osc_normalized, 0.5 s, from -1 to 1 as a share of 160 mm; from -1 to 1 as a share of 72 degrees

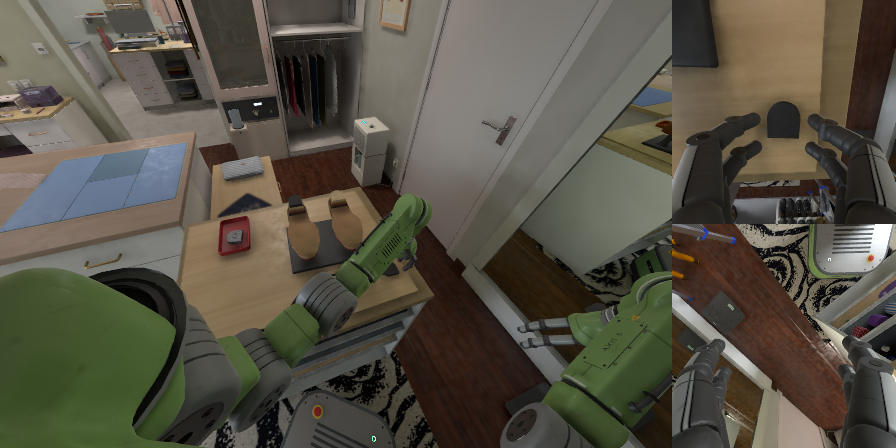R 425 -421 105, 0 0 -100, 0 100 0, 126, tips 18 -74 147, 18 74 147, -18 74 147, -18 -74 147. L 559 -15 45, 0 0 -100, 57 -82 0, 52, tips 19 34 147, 18 -34 147, -18 -34 147, -18 34 147. Base. Head 20 47. Camera 109 25 690, 64 23 -73, 34 -94 0

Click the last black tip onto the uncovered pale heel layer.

[0.000, 0.000, 0.000, 0.000, 0.000, 0.000, -1.00, 0.000, 0.000, 0.000, 0.000, 0.000, 0.000, 0.000, 0.000, 0.000, 0.000, 0.000, 0.000, 0.007, 0.008, 0.003, 0.001, 0.001, -0.007, 0.17, 0.000, 0.000, 0.000, 0.000, 0.000, 0.000, 0.000, 0.000, 0.000, 0.000, 0.000, 0.000, 0.000, 0.000, 0.000, 0.000, 0.000]
